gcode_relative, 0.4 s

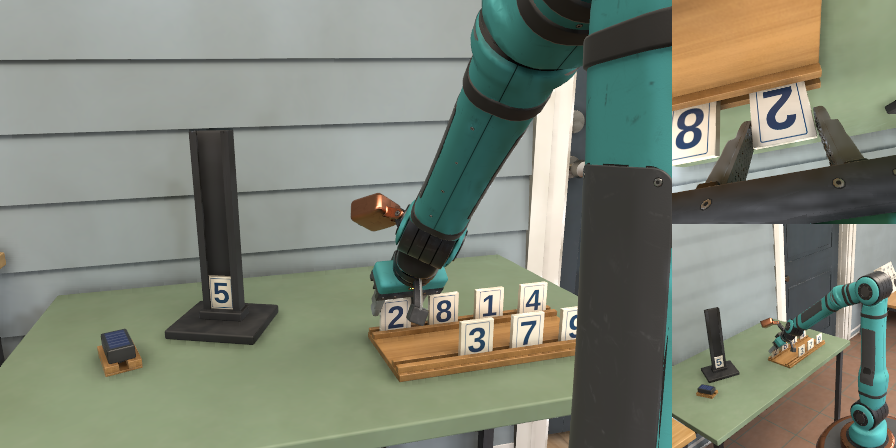R 688 -32 62, 66 4 -75, -6 100 0, 58. Camera -139 213 413, 96 -17 -23, -18 -98 -2

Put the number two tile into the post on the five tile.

G91 G1 X-0.4 Y-0.3 Z8.2 A0.0 B0.0 C0.0 S45.2
